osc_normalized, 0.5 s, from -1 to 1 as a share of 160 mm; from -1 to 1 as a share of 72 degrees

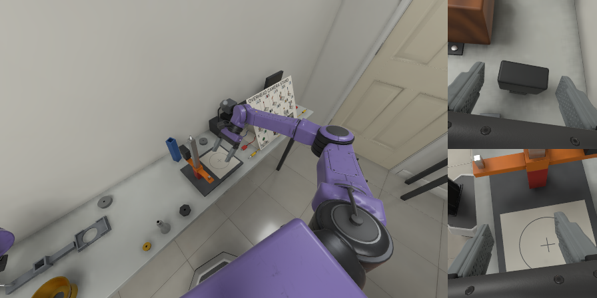R 517 -239 114, -17 60 -78, 96 27 0, 78. L 454 623 58, -10 70 -71, 99 14 -1, 91. Base. Camera 119 -37 661, 58 -31 -75, -48 -88 0

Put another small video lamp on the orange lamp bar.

[0.000, 0.000, 0.000, 0.000, 0.000, 0.000, -0.65, -0.011, 0.086, -0.086, 0.000, 0.000, 0.000, -0.94, 0.000, 0.000, 0.000]
